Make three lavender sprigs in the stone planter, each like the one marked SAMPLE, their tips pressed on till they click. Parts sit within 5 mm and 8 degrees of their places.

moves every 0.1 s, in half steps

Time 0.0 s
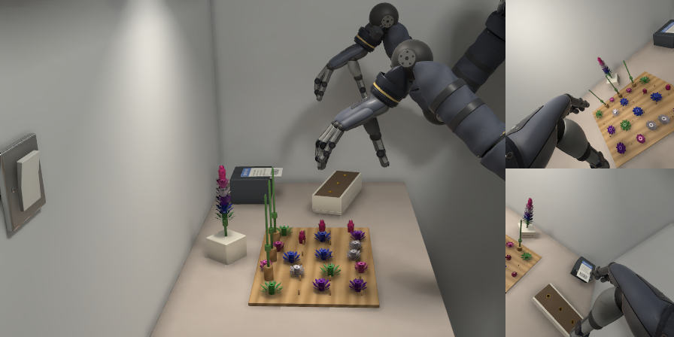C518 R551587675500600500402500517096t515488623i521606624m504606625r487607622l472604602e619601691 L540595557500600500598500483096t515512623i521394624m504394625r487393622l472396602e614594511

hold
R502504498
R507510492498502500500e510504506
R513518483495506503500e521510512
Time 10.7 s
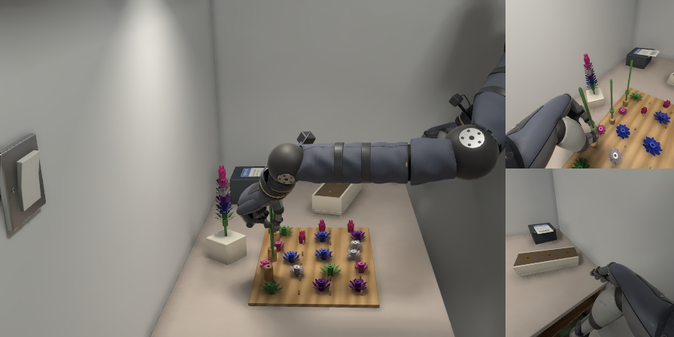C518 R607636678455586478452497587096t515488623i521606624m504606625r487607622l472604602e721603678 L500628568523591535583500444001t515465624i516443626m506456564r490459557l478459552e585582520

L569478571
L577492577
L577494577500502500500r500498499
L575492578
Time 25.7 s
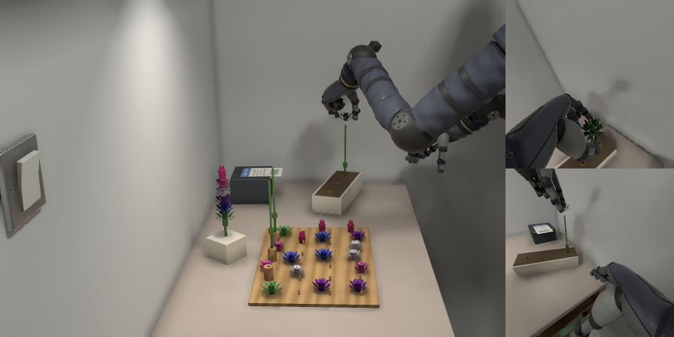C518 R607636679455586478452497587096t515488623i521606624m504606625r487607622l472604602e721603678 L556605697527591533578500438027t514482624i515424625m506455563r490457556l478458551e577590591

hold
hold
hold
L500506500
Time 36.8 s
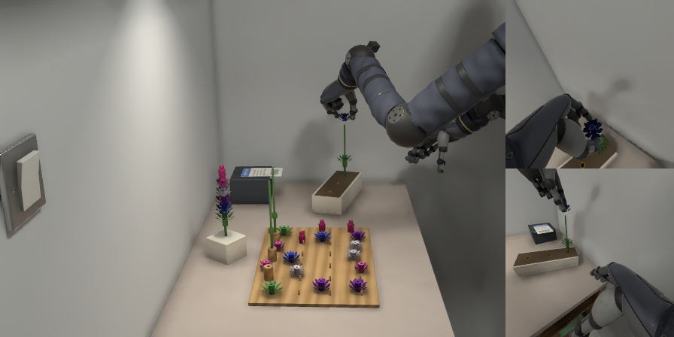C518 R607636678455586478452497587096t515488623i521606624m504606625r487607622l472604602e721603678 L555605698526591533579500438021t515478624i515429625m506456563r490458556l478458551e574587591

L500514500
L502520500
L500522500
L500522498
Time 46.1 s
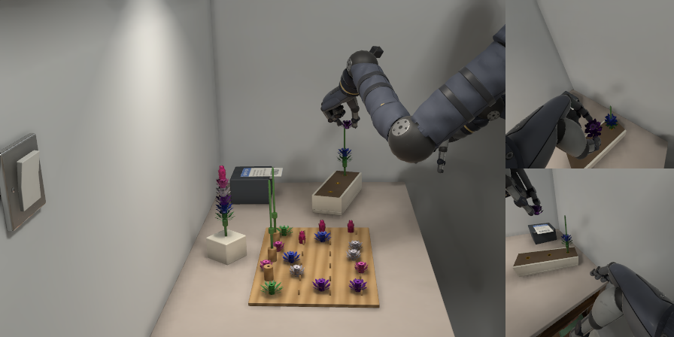C518 R607636678455586478452497587096t515488623i521606624m504606625r487607622l472604602e721603678 L554605681527591532578499437019t515477624i515431625m507456563r490458556l478458551e572589571

L505490595502498502500
L504492583502496502500
L502500557
L501506531
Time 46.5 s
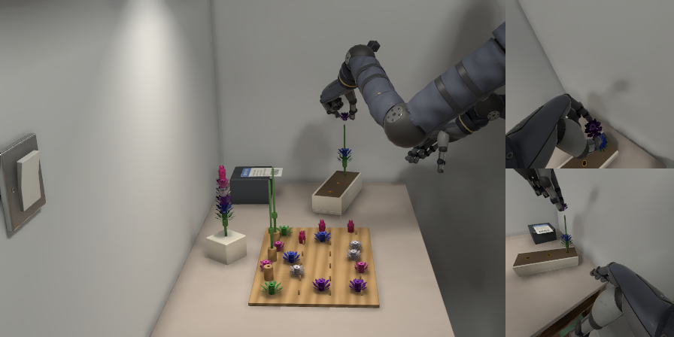C518 R607636679455586478452497587096t515488623i521606624m504606625r487607622l472604602e721603678 L555604696526591533579500438019t515477624i515431625m507456563r490458556l478458551e573586588

L501506512
hold
hold
hold
L500506500
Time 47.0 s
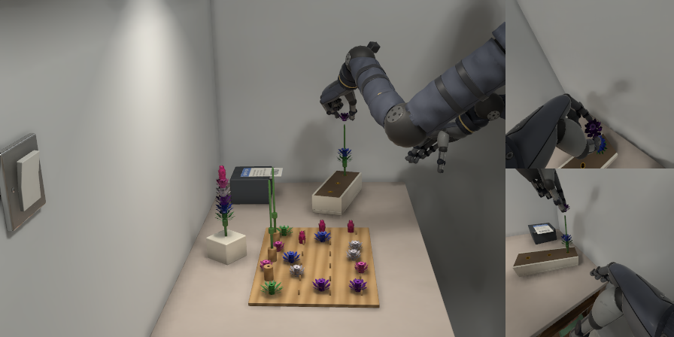C518 R607636678455586478452497587096t515488623i521606624m504606625r487607622l472604602e721603678 L555605697526591534579501438019t515477624i515431625m507456563r490458556l478458551e574586589

L500514500
L500520498
L500522498
L500522500
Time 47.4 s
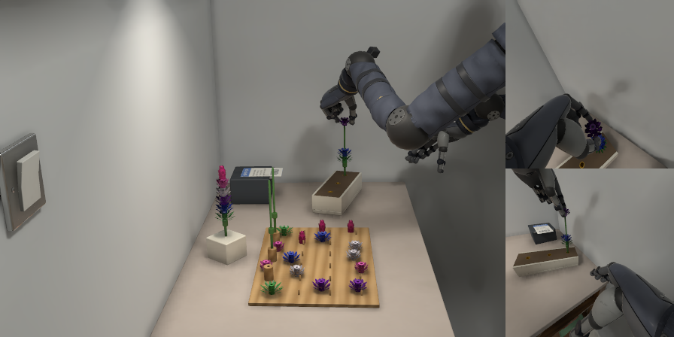C518 R607636678455586478452497587096t515488623i521606624m504606625r487607622l472604602e721603678 L555609697526590534579500438019t515477624i515431625m507456563r490458556l478458551e575588589

L500524500e501502496
L500532500
L498538500
L500544500
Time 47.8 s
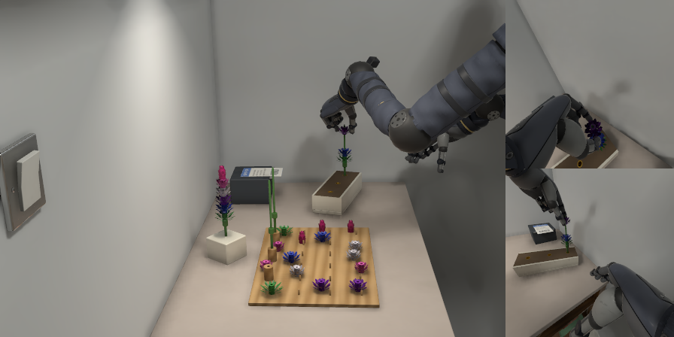C518 R607636678455586478452497587096t515488623i521606624m504606625r487607622l472604602e721603678 L554616697526591534579500438019t515477624i515431625m507456563r490458556l478458551e576589588

L502544500
L502542500
L500534500t501491498i501508498r500499499
L500518500t500497500i500503500r500499500
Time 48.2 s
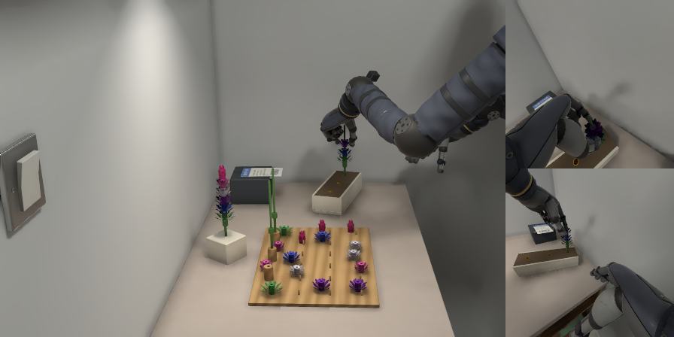C518 R607636678455586478452497587096t515488623i521606624m504606625r487607622l472604602e721603678 L555624697526591534579500438019t515477624i515431625m507456563r490458556l478458551e578592587

Lt500501500i500499500r500501500
Lt500502500i500498500r500501500
L500500500t500503500i500497500
hold
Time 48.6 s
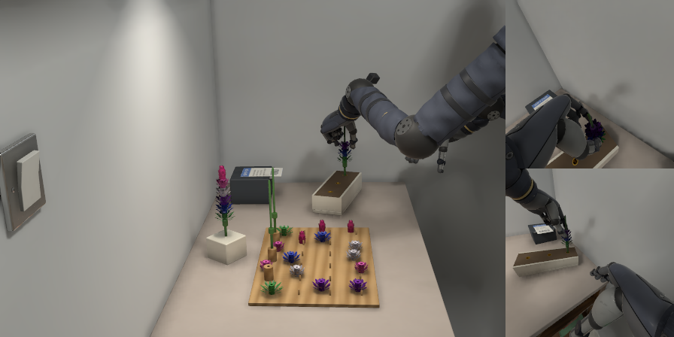C518 R607636678455586478452497587096t515488623i521606624m504606625r487607622l472604602e721603678 L555625697526591534579501438023t515479624i515428625m507456563r490459556l478458551e579592587

Lm500500502r500500502l500501501
Li500499500m500501506r500499504l501502503
Li500499500m500500506r500501504l501502506
Li500499500m500500506r500501503l500500504
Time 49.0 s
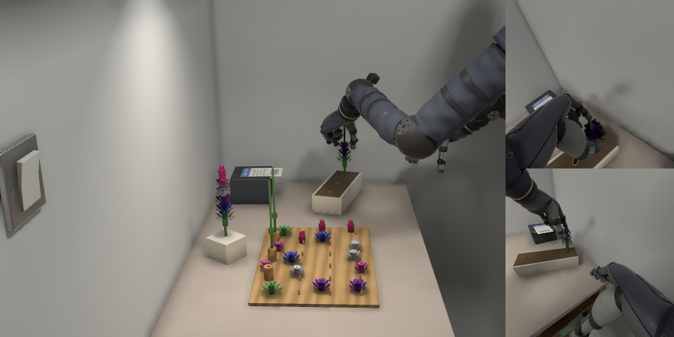C518 R607636678455586478452497587096t515488623i521606624m504606625r487607622l472604602e721603678 L555625697526591534579501438024t515481624i515427625m507456567r490458559l478460553e579592587

Lm500500505r500502504l500500502
Ll500500502
Lm500500502r500501503
L500496500r500500502l500500502
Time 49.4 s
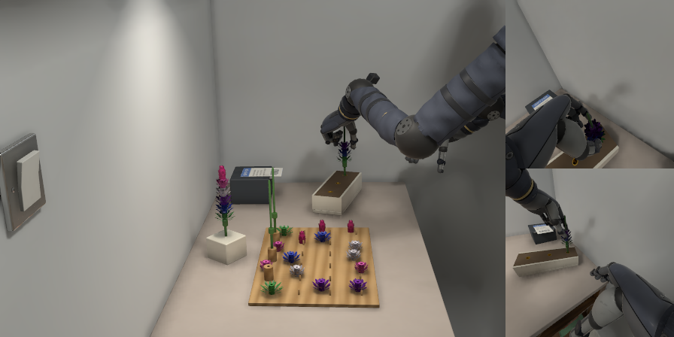C518 R607636678455586478452497587096t515488623i521606624m504606625r487607622l472604602e721603678 L555625698526591534579501438025t515481624i515426625m507456573r490461564l478460558e579592587

L500474498m500500501
L497448497r500499501
L497426484r500499501l501501501
L494420464
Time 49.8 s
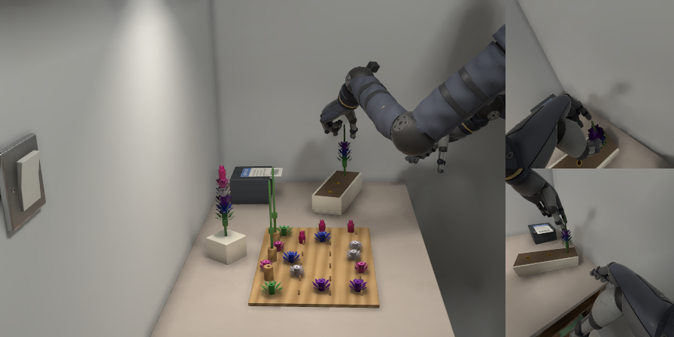C518 R607636679455586478452497587096t515488623i521606624m504606625r487607622l472604602e721603678 L554618697526590534579501438025t515481624i515426625m507456574r490460565l478460559e576590587

L493456434500502500500e477492442
L494502407500504500500
L493526395500506498500
L493532393500506498500
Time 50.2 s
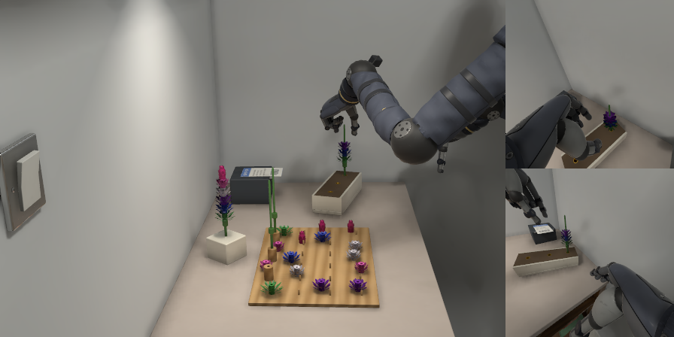C518 R607636679455586478452497587096t515488623i521606624m504606625r487607622l472604602e721603679 L553611681526591533578501437025t515481624i515426625m507456574r490460566l479461560e574591569

L493532395498506498500
L493532397
L492534399500504500500
L493536397500506500500
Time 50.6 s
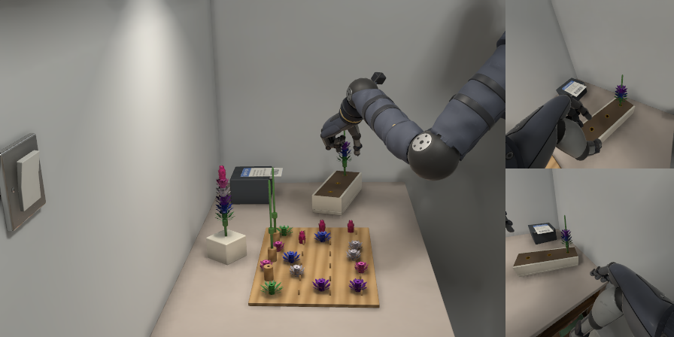C518 R607636679455586478452497587096t515488623i521606624m504606625r487607622l472604602e721603679 L551619655527591532575500434025t515481624i515426625m507456574r490460566l479461560e578591547

L493536397
L492538399500504498500e524468407
L492538399500504498500
L492540399500504500500
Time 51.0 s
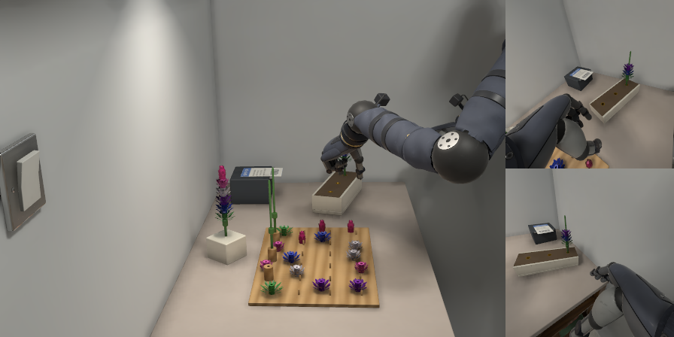C518 R607636678455586478452497587096t515488623i521606624m504606625r487607622l472604602e721603679 L549627632529591531573500432025t515481624i515426625m507456574r490460566l479461560e583585526

L494542401500504500500
L494544401500504500500
L492544401500504500500
L493544403500504498500
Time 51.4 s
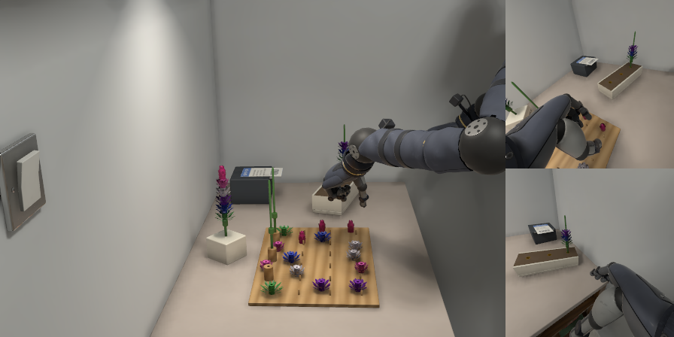C518 R607636678455586478452497587096t515488623i521606624m504606625r487607622l472604602e721603679 L548637610529591530571501430025t515481624i515426625m507456574r490460566l479461560e590576511

L493548415500504498500
L495550433
L498544462
L499532488
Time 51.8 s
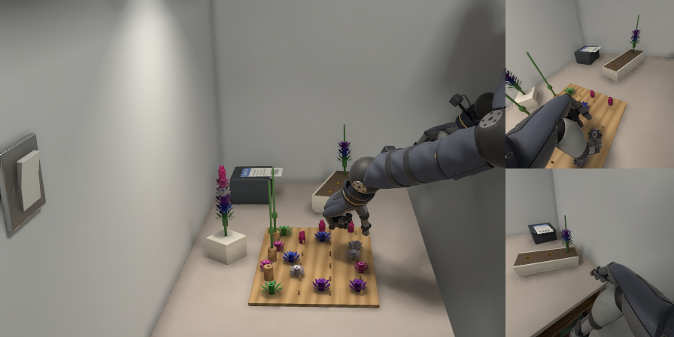C518 R607636678455586478452497587096t515488623i521606624m504606625r487607622l472604602e721603678 L547647596530590530570500428025t515481624i515426625m507456574r490460566l479461560e594573506

L500518500
hold
hold
hold
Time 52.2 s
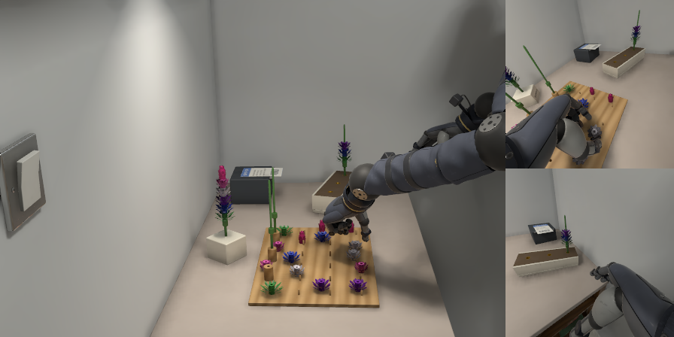C518 R607636678455586478452497587096t515488623i521606624m504606625r487607622l472604602e721603678 L547649596531590530570500428025t515481624i515426625m507456574r490460566l479461560e594574507

L502516502
L502532502
L500532502
L500524500
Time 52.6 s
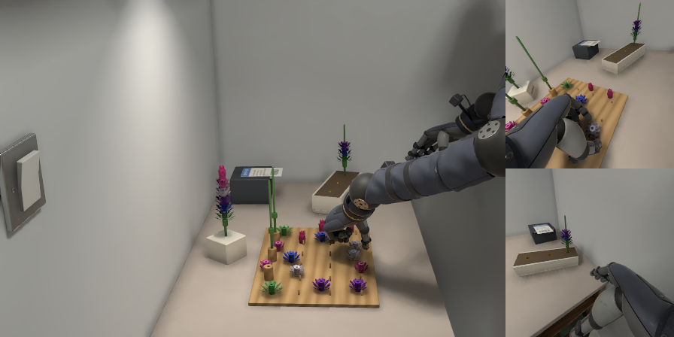C518 R607636678455586478452497587096t515488623i521606624m504606625r487607622l472604602e721603678 L547655596531590530570500428025t515481624i515426625m507456574r490460566l479461560e594577509

hold
hold
hold
Lt500494500i500505500
hold
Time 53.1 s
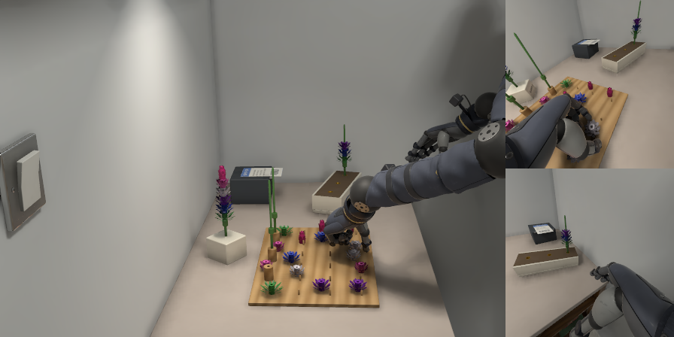C518 R607636678455586478452497587096t515488623i521606624m504606625r487607622l472604602e721603678 L547656596531590530570500428023t515480625i515427625m507456574r490460566l479461560e595578509

Lt500495500i500505500
Lt500495500i500506500
L500500500t500499500i500502500
Lt501495499i501506499m500500499r500500499l500500499
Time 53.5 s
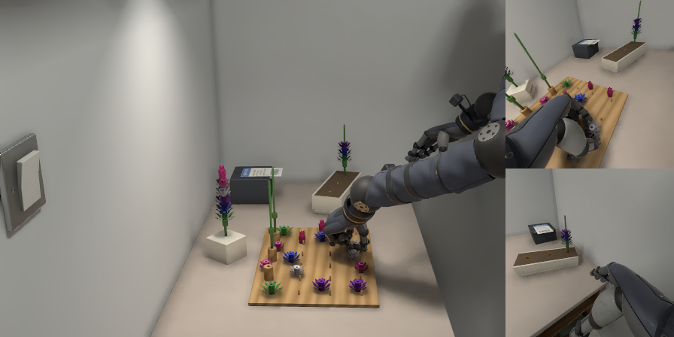C518 R607636678455586478452497587096t515488623i521606624m504606625r487607622l472604602e721603678 L547656596531591530570500428017t515476625i515431626m507456574r490460566l479461560e594578509

Lt501490497i502510497m500500497r500500497l500500497
Lt501488497i502511497l501500497
Lm500500497r500500497
L500500500t501488497i501512497m500500497r500500497l501499497
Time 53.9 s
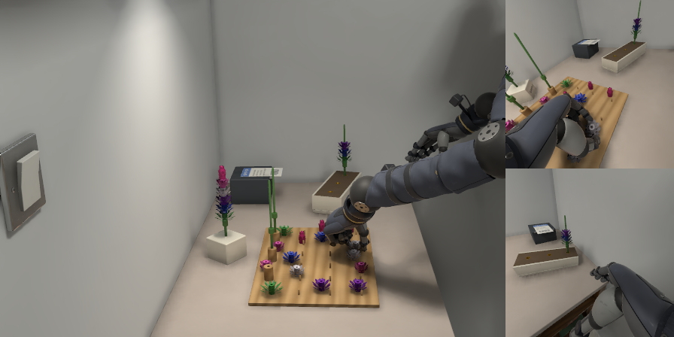C518 R607636678455586478452497587096t515488623i521606624m504606625r487607622l472604602e721603678 L547656596531591530570500428015t515474624i516432625m507456571r490460563l479461557e594578509

Lm500500497
Lm500500497r500500497l500500498
Lm500500497r500499497l500500498
Lt501494499i501506499m500500499r500500499l500500499
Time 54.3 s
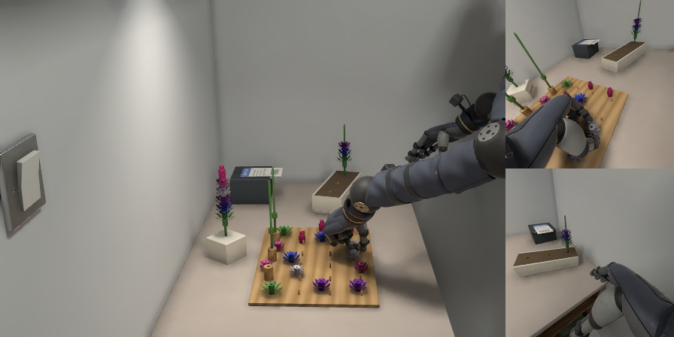C518 R607636678455586478452497587096t515488623i521606624m504606625r487607622l472604602e721603678 L547656596531591530570500428015t515474624i515432625m507456567r490460559l479460554e594578509

Lt500500501i501500500m500500502r500500502l500500501
Lt500502500i500499500
Lt500502500i500497500
Lt500503499i500496500
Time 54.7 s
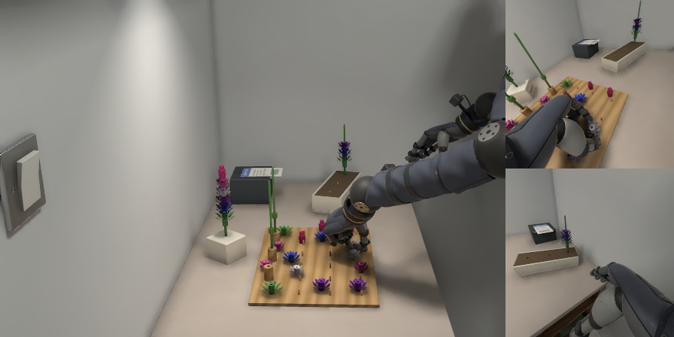C518 R607636678455586478452497587096t515488623i521606624m504606625r487607622l472604602e721603678 L547656596531590530570500428018t515477624i515430626m507456569r490460561l479460555e594578509

Lt500503500i500497500
Lm500500502r500500502l500500502
Lm500500504
L500492500i499499500m499500504r500500502
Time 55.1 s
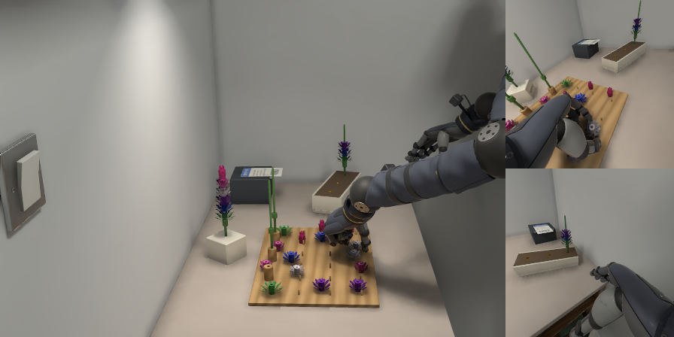C518 R607636678455586478452497587096t515488623i521606624m504606625r487607622l472604602e721603678 L547656596531591530570500428023t515480624i516427626m507456571r490460562l478461556e594578509

L500476500m499500503r500500502l500500502
L500468500i500499500r500500502
L500474500m500500501r500500502l500500502
L500482500
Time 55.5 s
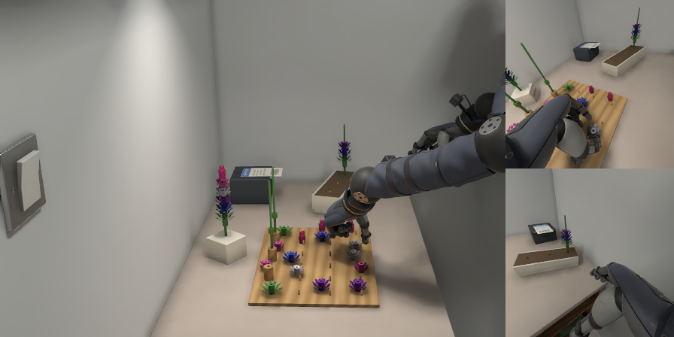C518 R607636678455586478452497587096t515488623i521606624m504606625r487607622l472604602e721603678 L547650596530591530570500428024t515480624i515426626m506456574r490460565l478461558e594575507

L498492500500502500500l501500501
Lr500500501
L500500500500500500500
hold
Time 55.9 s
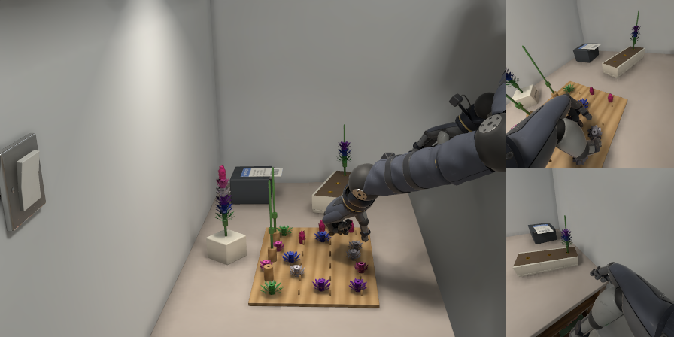C518 R607636678455586478452497587096t515488623i521606624m504606625r487607622l472604602e721603678 L547649596530591529569500428024t515480624i515426626m506457574r490460566l479461559e594574507

hold
L502516500
L502532500
L502532500
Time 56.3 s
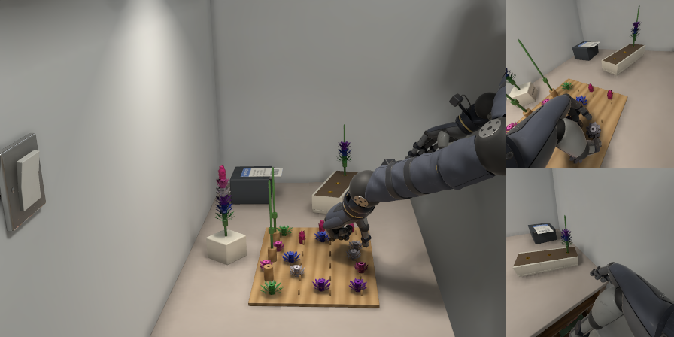C518 R607636678455586478452497587096t515488623i521606624m504606625r487607622l472604602e721603678 L547653596531591529569500428024t515480624i515426626m506457574r490460566l479461559e594576508

L500522500
L500512500
hold
hold
Lt501496500i500505500
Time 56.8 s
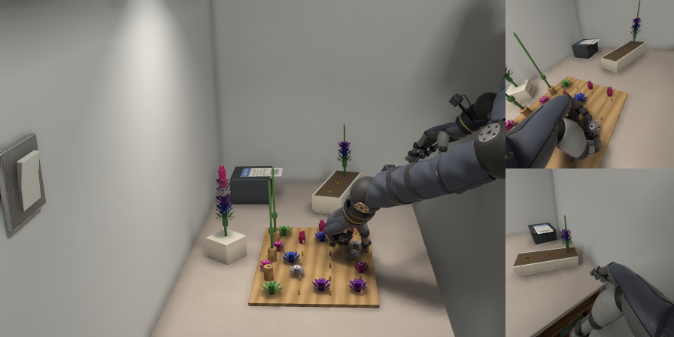C518 R607636678455586478452497587096t515488623i521606624m504606625r487607622l472604602e721603678 L547656595531591529569500428024t515480624i515426626m506457574r490460566l479461559e595578509

Lt501495500
Lt500495500i500505500
Lt500496500i500506500
Lt499500500i500501500
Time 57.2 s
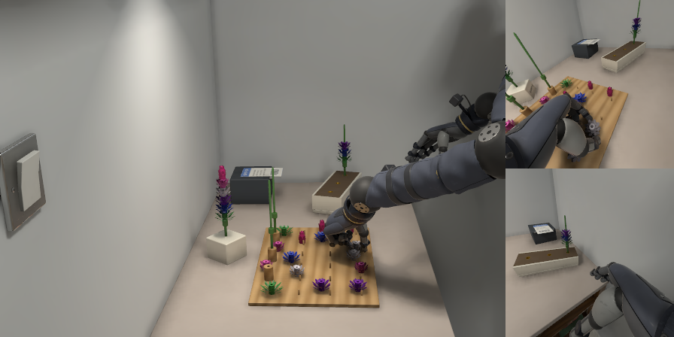C518 R607636678455586478452497587096t515488623i521606624m504606625r487607622l472604602e721603678 L547656595530591529569500428017t515475625i515431626m506457574r490460566l479461559e595578509

Lt500496499i500505499r500500499
Lt501491498i501509498m500500497r500500497l500500498
Lt501488497i501511497
Li501511497m500500497r500500497l501500497
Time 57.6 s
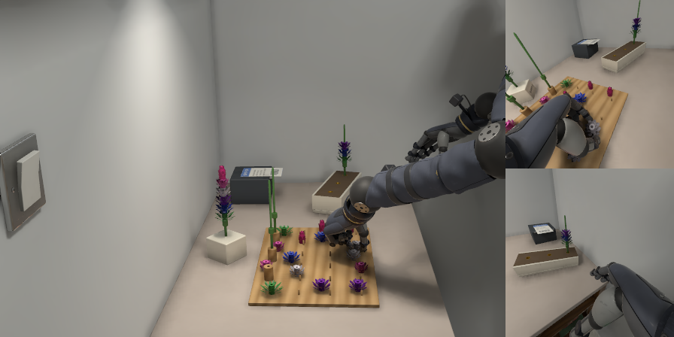C518 R607636678455586478452497587096t515488623i521606624m504606625r487607622l472604602e721603678 L547656595530591529569500428015t515474624i515432626m506456572r490460564l479461558e595578509

Lt501488497i501512497m500500497r500500497
Lm500500497l500500498
Lm500500497r500500497l500500498
hold
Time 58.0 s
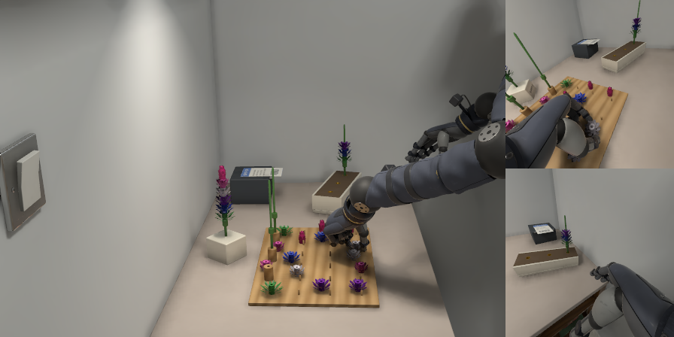C518 R607636678455586478452497587096t515488623i521606624m504606625r487607622l472604602e721603678 L547656595530591529569500428015t515474624i515432625m506456567r491460560l479460555e595578509

Lt501491498i501509498m500500498l500500499
Lt500497499i500503499m500500501r500500501
Lt500501500i500499500l500500501
Lt500502500i500498500
Lt500503500i500497500
Lt500504500i500496500
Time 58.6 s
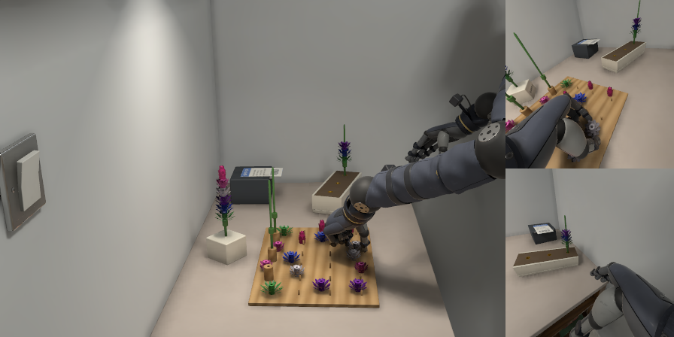C518 R607636678455586478452497587096t515488623i521606624m504606625r487607622l472604602e721603678 L547656595530591529569500428019t515476624i515429625m506456568r491460561l479460555e595578509

Lm500500501r500500501l500500501
Lm500500503r500500502l500500502
L500496500m500500504l500500503
L500484500m500500504r500500502l501501502
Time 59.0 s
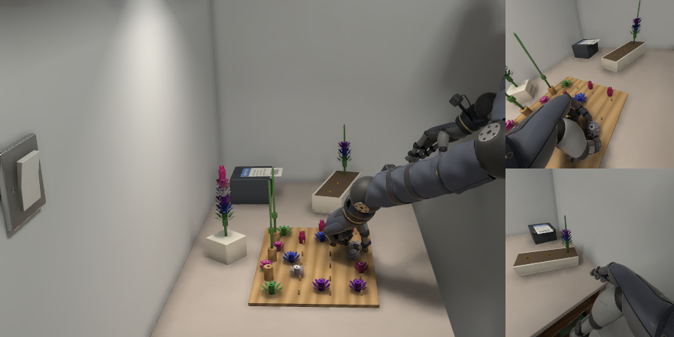C518 R607636678455586478452497587096t515488623i521606624m504606625r487607622l472604602e721603678 L547656595531591529569500428023t515479624i515426626m506457571r491460563l479461557e595578509

L500470500t500501500r499500502l500500502
L500470500m500500502r499500502
L500476500r500500502l500500501
hold
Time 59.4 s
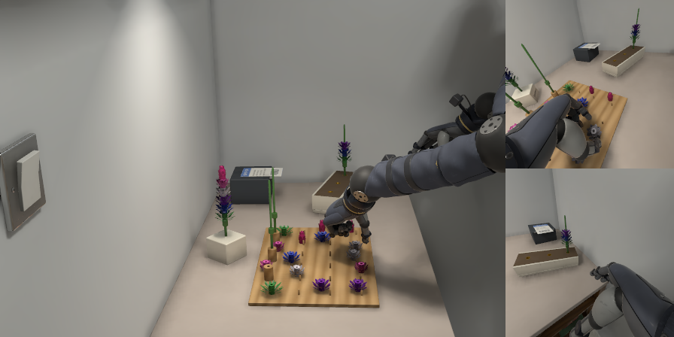C518 R607636678455586478452497587096t515488623i521606624m504606625r487607622l472604602e721603678 L547650595530591529569500428024t515480624i515426626m506457574r490460565l478461559e594574507

L500496502
hold
hold
L500516500
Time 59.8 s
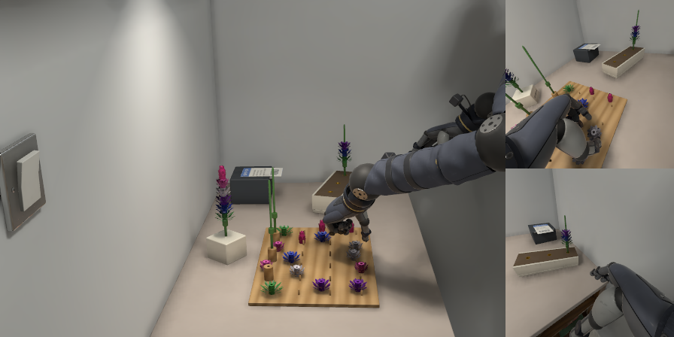C518 R607636678455586478452497587096t515488623i521606624m504606625r487607622l472604602e721603678 L547649596530591529569500428024t515480624i515426626m506457574r490460566l479461559e594574507

L500532498
L500532498
L500522498
L500512500
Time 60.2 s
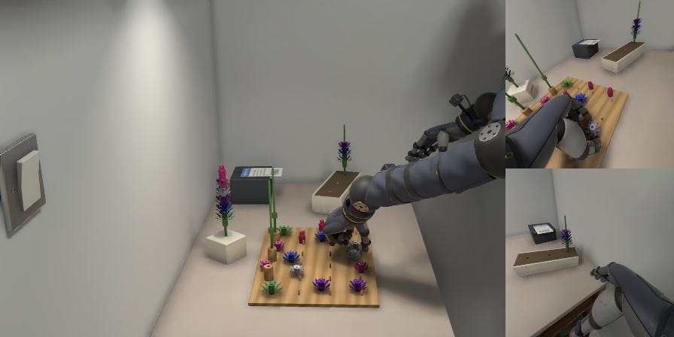C518 R607636678455586478452497587096t515488623i521606624m504606625r487607622l472604602e721603678 L547656595531591529569500428024t515480624i515426626m506457574r490460566l479461559e595578509

hold
hold
Lt500496500i500505500
Li500506500
Lt500496500i500506500
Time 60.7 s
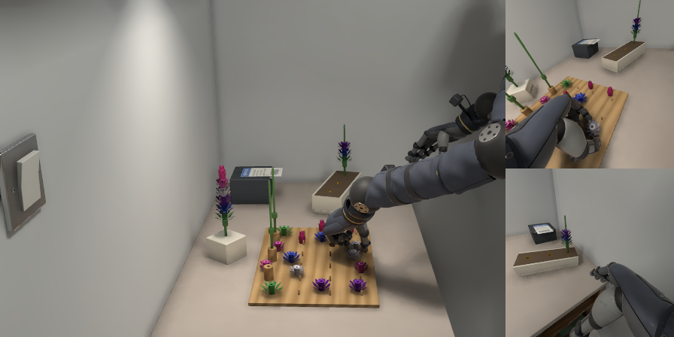C518 R607636678455586478452497587096t515488623i521606624m504606625r487607622l472604602e721603678 L547656595531591529569500428019t515477624i515430626m506457574r490460566l479461559e595578509

Lt500496500i500506500
hold
Li501505499
Lt501493498i502508497m500500498r500499498l500500498
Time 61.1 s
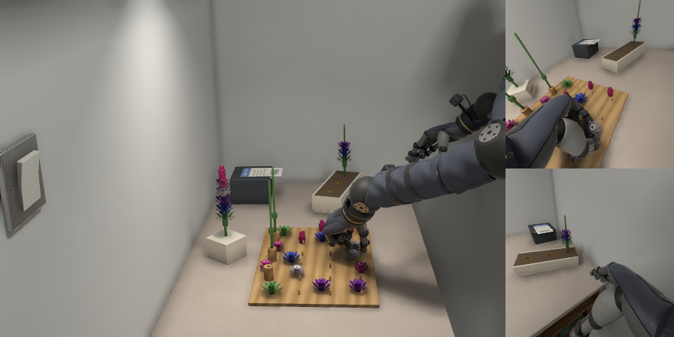C518 R607636678455586478452497587096t515488623i521606624m504606625r487607622l472604602e721603678 L547656595530591529569500428017t515476624i515433626m506457574r490460566l479461559e595578509

Lt501489497i502512496m500500497r500500497l501500497
Li501510497m500500497
Lt501488498i501510498m500500497r500500497l501499497
Lm500500497r500500497
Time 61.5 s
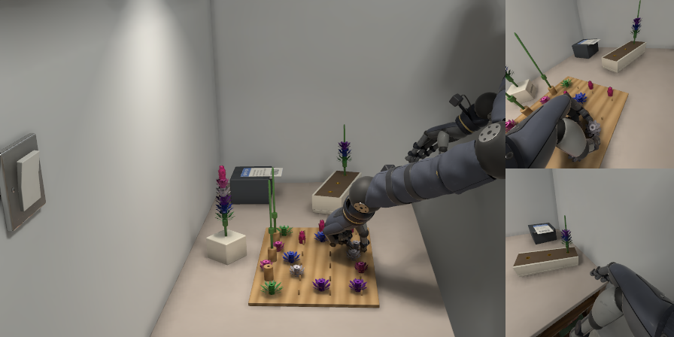C518 R607636678455586478452497587096t515488623i521606624m504606625r487607622l472604602e721603678 L547656595530591529569500428015t515476624i515434625m507457570r491460562l479461556e595578509

Lt501489498m500500497l500500498
Li501511497m500500497r499500497l500500498
L500496500
L500476502m500500497r500499498l500499498e492482492
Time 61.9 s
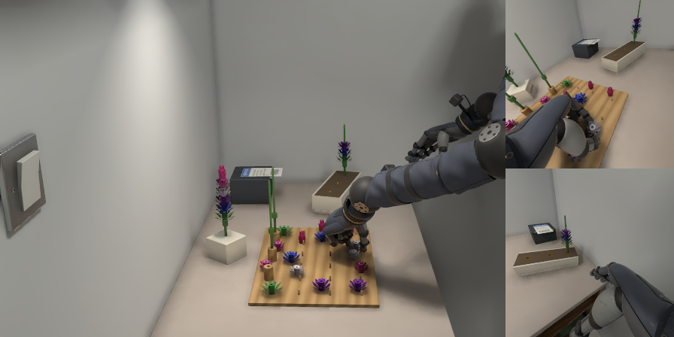C518 R607636678455586478452497587096t515488623i521606624m504606625r487607622l472604602e721603678 L547656595531591529569500428015t515475624i515433625m507456567r490460559l479460553e595578509

L500454510
L504438536
L506434562500498500500m500499498r499499499l500499499
L505434577500496500500
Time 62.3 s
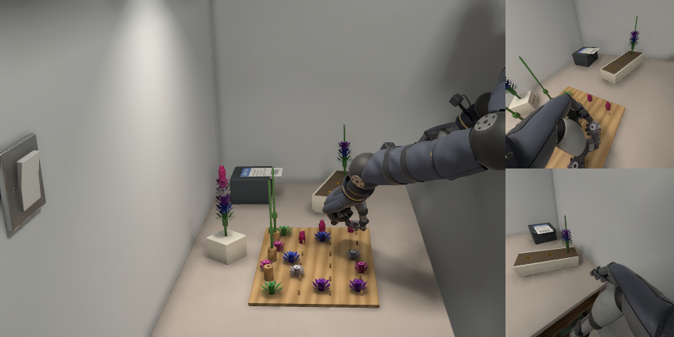C518 R607636678455586478452497587096t515488623i521606624m504606625r487607622l472604602e721603678 L547643603530591529570500428015t515475624i515434625m507456564r490459558l479459552e591574508

L506436583
L507438585500496500500r500499499
L507440585
L507440585500496500500
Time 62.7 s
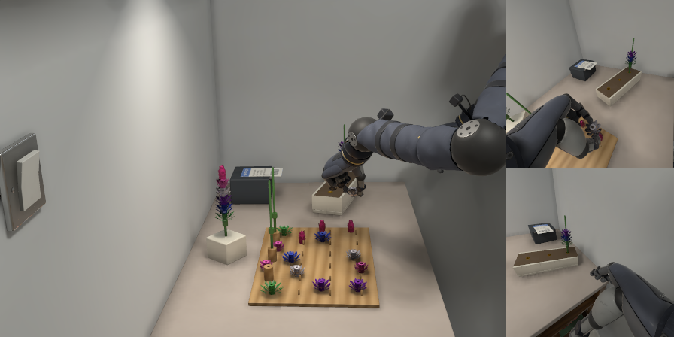C518 R607636678455586478452497587096t515488623i521606624m504606625r487607622l472604602e721603678 L549630621529591530572500430016t515475624i515434625m507455563r490458556l478459551e586579517

L507442587
L507446589500498500500
L508450590500498500500
L506454593500496500500
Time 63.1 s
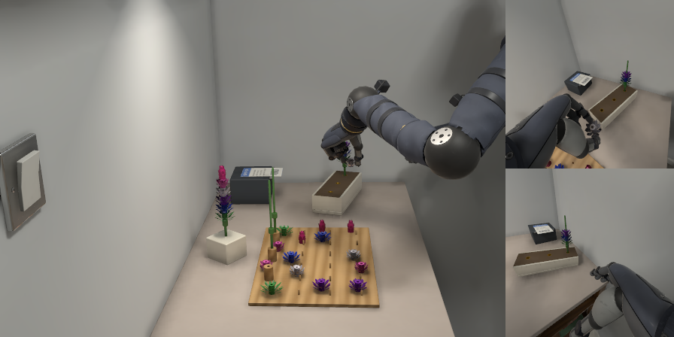C518 R607636678455586478452497587096t515488623i521606624m504606625r487607622l472604602e721603678 L550618640529591531573500432016t515475624i515434625m507455563r490458556l478459551e579585533

L507460595500496500500
L507464597500496500500
L508468599500496500500
L508474601500496500500
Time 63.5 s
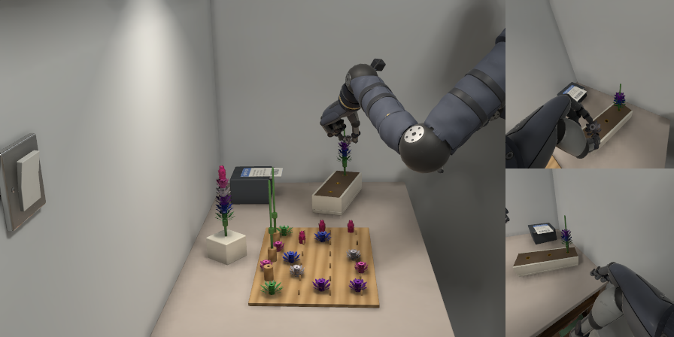C518 R607636678455586478452497587096t515488623i521606624m504606625r487607622l472604602e721603678 L552610662528591531575499434016t515475624i515434625m507455563r490458556l478459551e573588554

L508480601500496502500e483496600
L508484603500494502500e489490599
L508484601
L508486592502496500500
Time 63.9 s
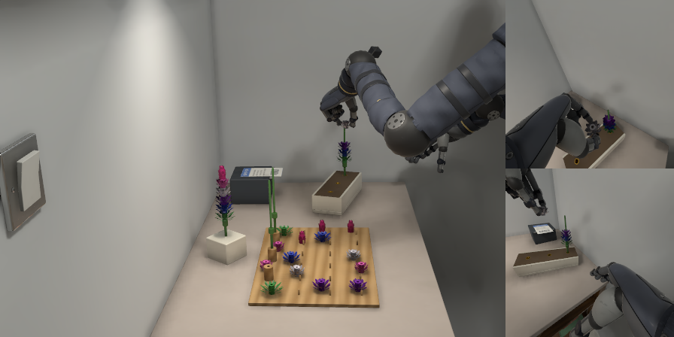C518 R607636678455586478452497587096t515488623i521606624m504606625r487607622l472604602e721603678 L553606684527591532577500437016t515475624i515434625m507455563r490458556l478459551e570586576

L508490580
L504498554500498502500
L501504531500498502500
L501506512
